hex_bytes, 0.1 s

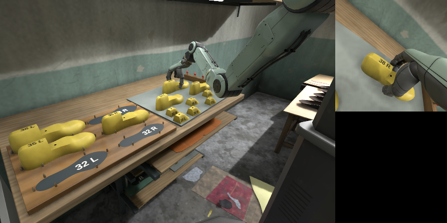R 57 399 1085, 0 100 -1, -73 1 68, 62, tips 19 16 149, 31 97 150, 8 97 150, -13 49 80. Base. Camera 444, 1 48 88, 100 -2 0

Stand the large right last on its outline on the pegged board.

7FB7FC813800800800763800800800800800800800800800800800800800800800
